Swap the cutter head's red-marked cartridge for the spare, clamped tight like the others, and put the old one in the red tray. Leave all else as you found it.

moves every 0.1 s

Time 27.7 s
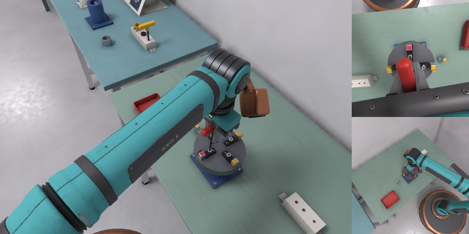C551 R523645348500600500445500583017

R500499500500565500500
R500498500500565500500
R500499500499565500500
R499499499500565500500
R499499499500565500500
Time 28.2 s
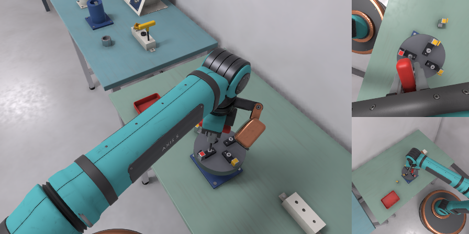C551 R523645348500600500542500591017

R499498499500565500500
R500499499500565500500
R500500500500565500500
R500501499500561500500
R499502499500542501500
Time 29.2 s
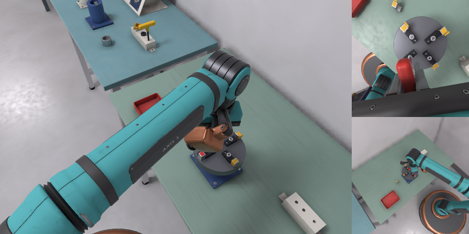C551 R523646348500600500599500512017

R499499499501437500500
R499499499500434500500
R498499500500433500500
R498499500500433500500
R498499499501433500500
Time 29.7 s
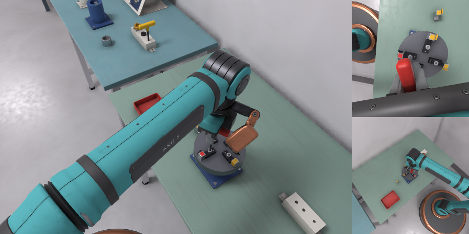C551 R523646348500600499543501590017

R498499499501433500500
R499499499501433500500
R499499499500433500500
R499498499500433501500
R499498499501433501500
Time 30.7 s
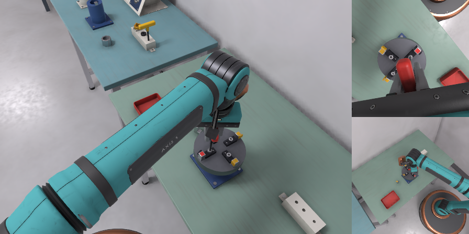C551 R523646348500600500400500492017

R499498499500433501500
R499499499500433501500
R499499499500434501500
R499499499500434501500
R500498499500433501500
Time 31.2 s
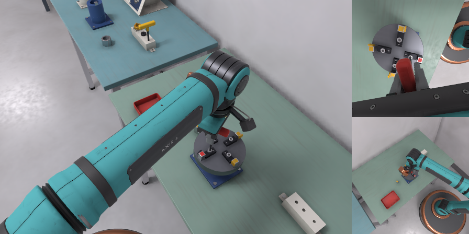C551 R523646348501600500456500410017

R499498499500433501500
R499498500499433501500
R499498500499435500500
R499499500499452500500
R499499499500474500500
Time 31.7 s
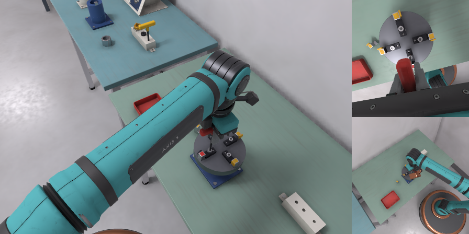C551 R523646348500600500551500414017

hold
hold
hold
R499496499500523501500
R499493499500546501500
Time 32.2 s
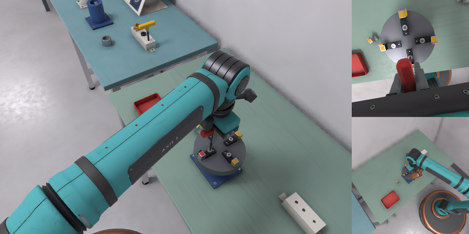C551 R523646348500600500552500415017

R499493499500562500500
R499496499500564500500
R499498499500565500500
R499499499500565500500
R499499499500565500500
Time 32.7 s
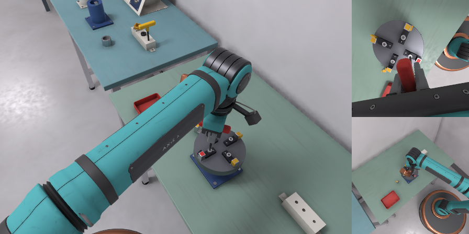C551 R523645348499600499457499410017

R499499499500565499500
R499498500500565499500
R499498500500565499500
R499498500500565499500
R499499499500565500500
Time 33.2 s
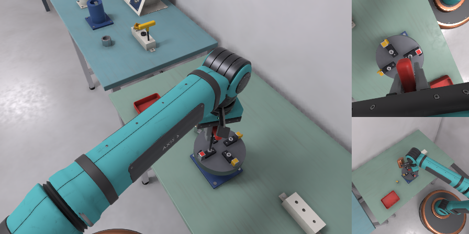C551 R523644348500600500401499488017

R499499499500565500500
R499499499500565499500
R499499500500565499500
R499499500500565499500
R499499500500565500500
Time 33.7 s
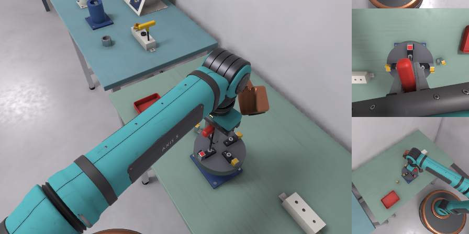C551 R523644348500600500438500578017

R499499499499564500500
R499498499499564500500
R500498500500565500500
R500499500500565500500
R500499500500565500500
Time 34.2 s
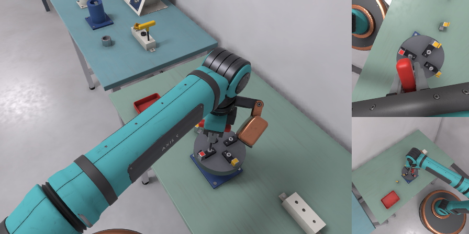C551 R523644348500600500533500594017

R500499499500565500500
R499499499500565500500
R499499499500565500500
R499500499500565500500
R500502499500551500500
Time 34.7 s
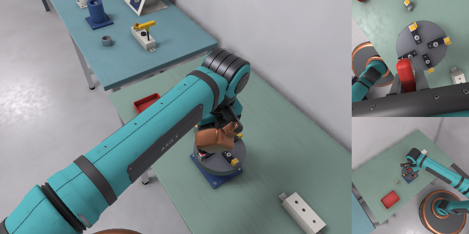C551 R523645348501600500598499521017

R500504499500529501500
R499503499500507501500
R499501500500493501500
R499499499500476500500
R499499499500457500500
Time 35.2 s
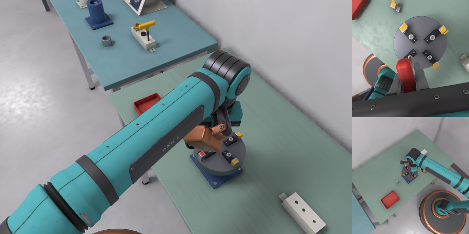C551 R523646348500600500600500507017

R499499499501441500500
R499499500500435500500
R499499500500433500500
R499499500500433500500
R498499499501433500500
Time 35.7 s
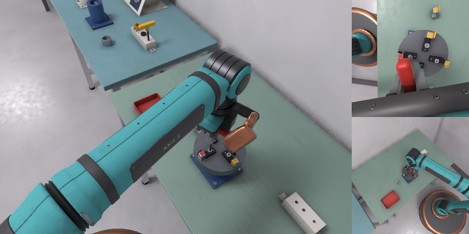C551 R523646348499600499550501587017

R498499499501433500500
R498499499501433500500
R499499499501433500500
R499499499501433500500
R499499499501433500500
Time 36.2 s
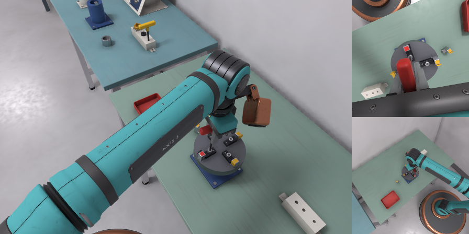C551 R523646348500600499450500587017

R499499499501433500500
R499499499501434501500
R499499499501434501500
R499499499501434501500
R499499499500433500500
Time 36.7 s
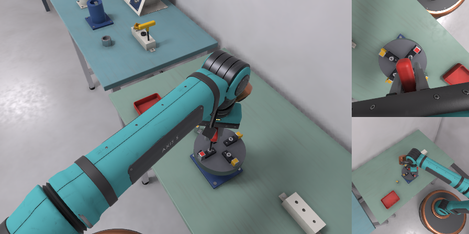C551 R523646348500600500400500501017

R499499499500433500500
R499499499500433500500
R500499499500433501500
R500499500500433501500
R500499500500434501500
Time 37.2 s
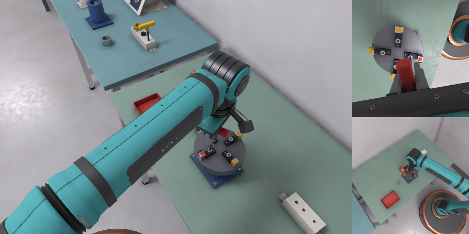C551 R523646348500600500449500414017

R499498500500434501500
R499498499500433500500
R499498500500433500500
R499499500500444500500
R500499500500466500500
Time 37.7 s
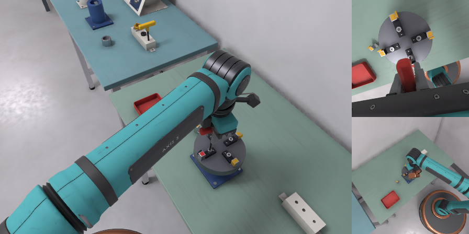C551 R523646348500600500546500411017

R499499499500486500500
hold
hold
hold
R500486499
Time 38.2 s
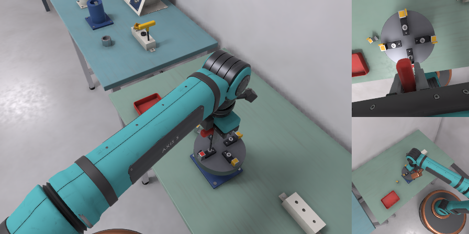C551 R523646348500600500556500417017

R501473499500504500500
R506467495500517500500
R514472490500532500500
R524482484500543500500
R531491479500548500500
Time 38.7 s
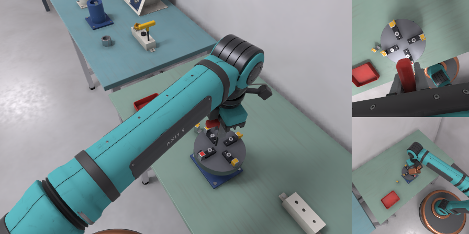C551 R528635345500600500527500404017

R537500475499549500500
R540504473499549499500
R542508472499549499500
R543511471500549499500
R544514471500550499500
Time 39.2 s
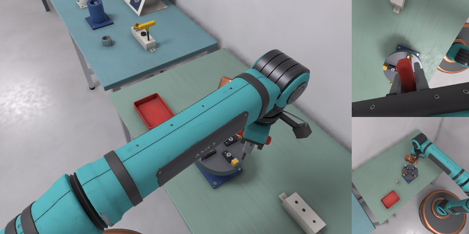C551 R546637334499600500453500412017

R544515470499550499500
R544516470499549499500
R545518470499549499500
R545519470500549499500
R544520470500549499500
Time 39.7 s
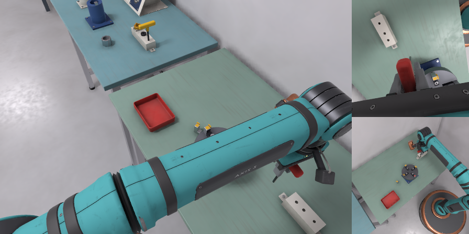C551 R566645321499600500404499471017

R543521471499549499500
R542521472499549499500
R541521473499549499500
R539520474499549499500
R535519477499549499500
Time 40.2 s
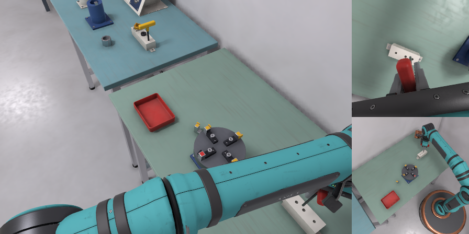C551 R585655308499600500411499546017

R530517481499546499500
R520513487500538499500
R511508492500527499500
R503503497500515500500
hold
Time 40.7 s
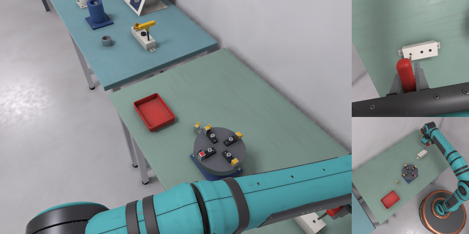C551 R595660303500600500447499585017

hold
hold
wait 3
R498498501
hold
R498498501
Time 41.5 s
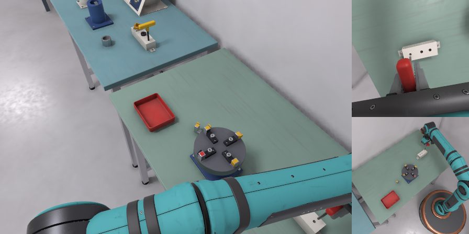C551 R594660303499600500448499585017

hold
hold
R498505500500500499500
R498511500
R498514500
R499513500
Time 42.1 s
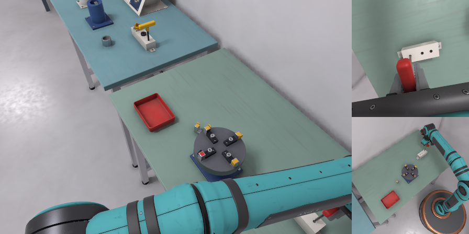C551 R594664303500600500448500585017

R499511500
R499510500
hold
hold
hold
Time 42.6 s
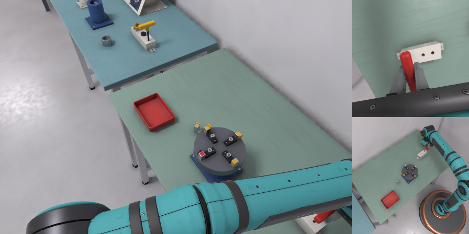C551 R594668303500600500448500585017

R499499500
R499500500500500500522
hold
hold
hold
hold
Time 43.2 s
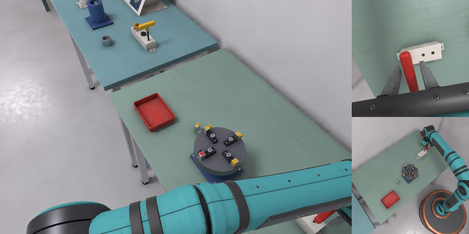C551 R594668303500600500448500585039

hold
hold
R499486501
R498473501
R496464502
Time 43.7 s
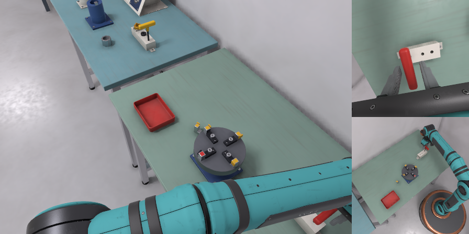C551 R594664303500600500448500585039

R491465505
R477469514
R461474524499500500494
R447479533
R440485538
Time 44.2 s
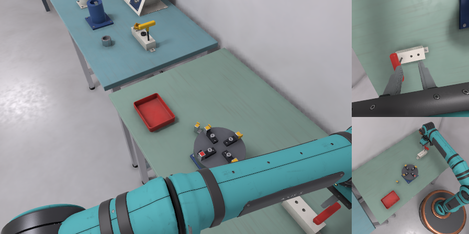C551 R583652310500600499448501586033

R438490540
R437493540
R436497540
R436499540
R436502540
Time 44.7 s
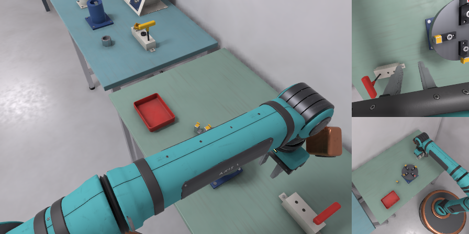C551 R555649328501600499448501586033

R437505540
R437509539501499501500
R440513537
R450518531
R463523523
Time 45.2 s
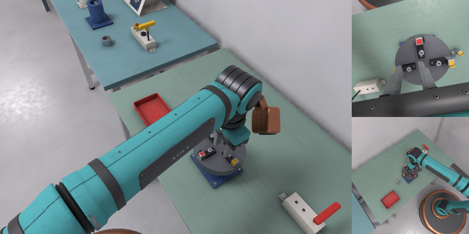C551 R528654345501600499447501585033

R479526513
R490527505
R497523501
R499518500
hold
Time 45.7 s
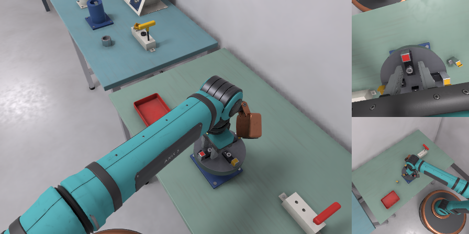C551 R523665348500600499447500585033

R499503499501500500467
hold
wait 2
R499499500500500500500
hold
hold
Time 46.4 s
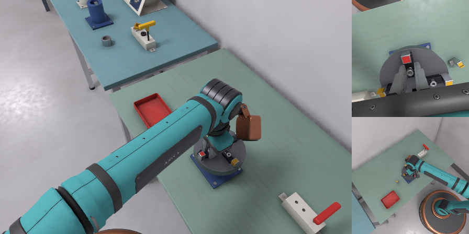C551 R523666348500600500448500585017

R499497501
R499494501
R499491501
R499491500
R499493500
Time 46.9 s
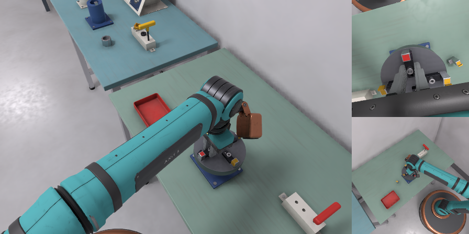C551 R523664348500600500448500585017

R499496500
hold
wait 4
R500499498
hold
hold
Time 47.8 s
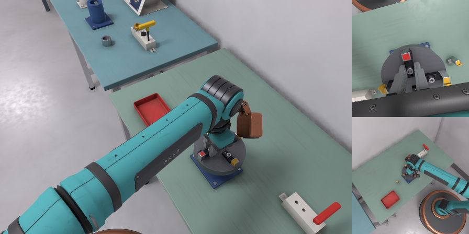C551 R523663348500600500448500585017

hold
R500492500
R501484500
R501473500
R502465497
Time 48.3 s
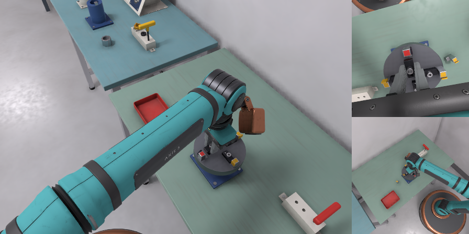C551 R524657348500600500448500585017

R505462488
R511465476
R519478459
R525493446
R528512439
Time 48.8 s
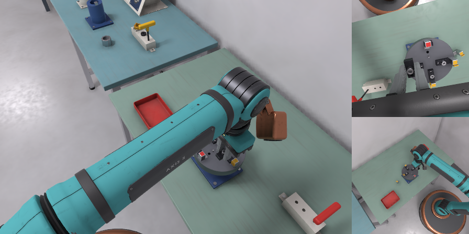C551 R531647333499600501448499585017

R528528439
R525543444
R522553452
R517562462
R513567471
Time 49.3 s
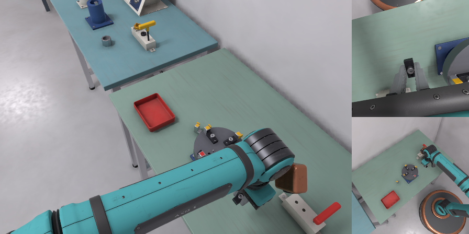C551 R542668312499600501448499585017

R508565481
R504558489
R501542495
R499526498
R498515499
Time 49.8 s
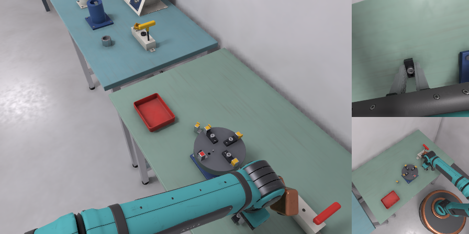C551 R543689308500600500448500585017

R499511499
R499507499
hold
R499500500
hold
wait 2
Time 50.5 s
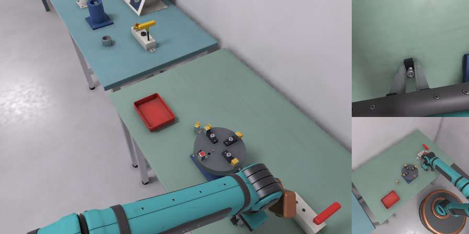C551 R543692308500600500448500585017

R499499500500500500519
hold
hold
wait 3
R500486500
R499472500500499500500
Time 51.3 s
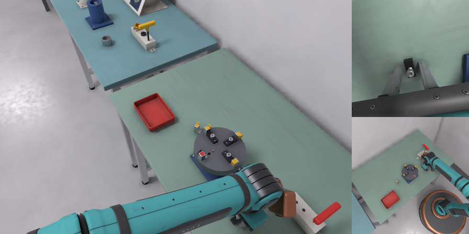C551 R543691308500600500448500585036

R498455502500494499500
R495445505500487499497
R489438513500476500500
R483437522500468501500
R476442533500460501500
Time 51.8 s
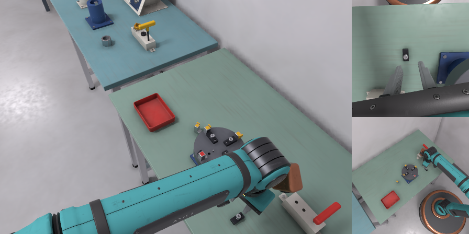C551 R540668312500600500428500569033

R471448540500455500500
R468459544500452500500
R467469545500451501500
R467482545500451501500
R468493544501451501500
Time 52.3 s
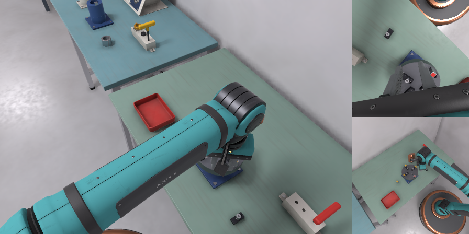C551 R527650331501600499400501504033

R471507539501454501500
R476520532501458501500
R484530520501470501500
R492534510501482501500
R497530502501492501500
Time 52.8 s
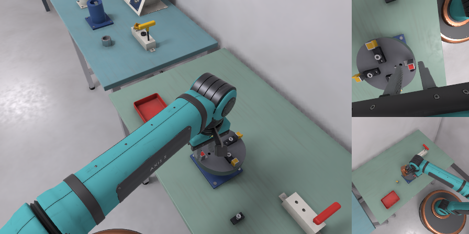C551 R518659343500600500413500450033

R499523500
R499512499500499500500
R499505500500500500467
hold
hold
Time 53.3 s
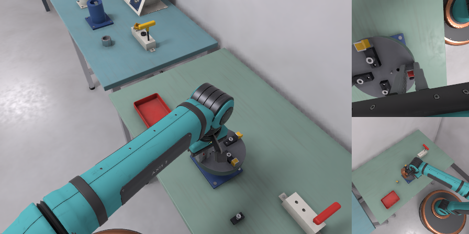C551 R518665344500600500415500448015

hold
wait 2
R499486499
R499472499
R499460500500501500500
R497458504500502500500
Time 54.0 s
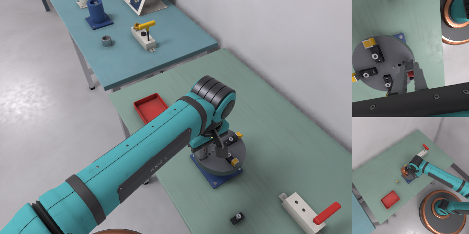C551 R518657344500600500415500448014

R490465516500504500500
R481474530500506500500
R470489546500508500500
R463500557500509500500
R459511562500510500500
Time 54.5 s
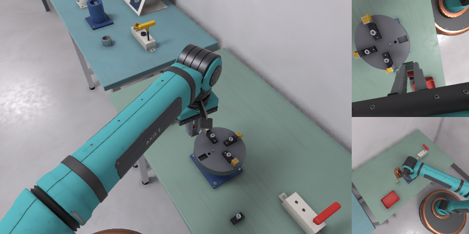C551 R509648358500600499410500456014

R459518564501509500500
R460523563501509500500
R460526562501509501500
R461530561501509501500
R462533559501509501500
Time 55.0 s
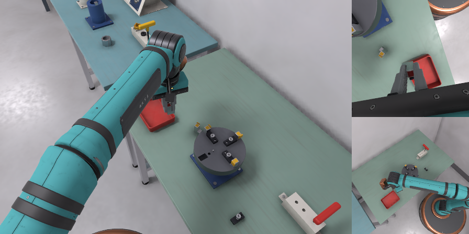C551 R491658387500600499405500470014

R464537556501509500500
R467539550501509500500
R475536537501507500500
R484529523501505501500
R493517509501503501500
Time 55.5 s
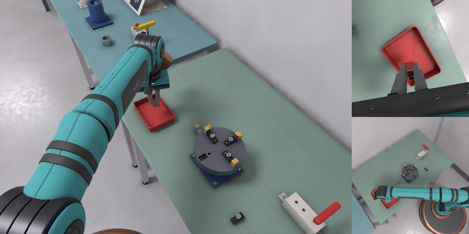C551 R478674407500600499402500481014

R498507502
R500501499
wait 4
R500498498
hold
hold
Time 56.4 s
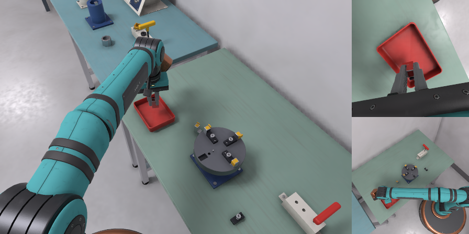C551 R477677408500600500402500482014

R500506499
R500515499
R500521499
R500520498
R500516498
